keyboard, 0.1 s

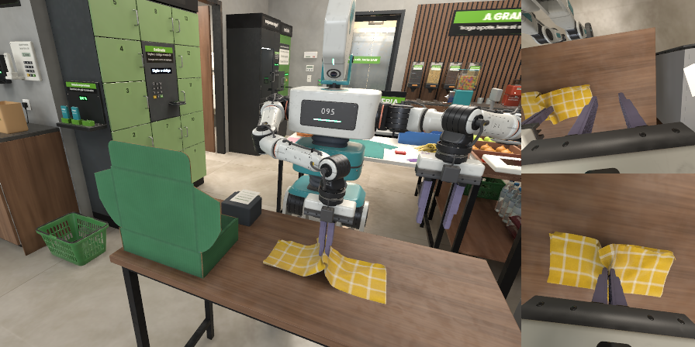R 195 500 672, 1 100 1, 92 0 -40, 4. L 450 365 628, 0 100 0, 92 0 -40, 50. Base. Camera 558, 1 36 93, 100 -2 0

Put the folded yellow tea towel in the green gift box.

R> r4 x4
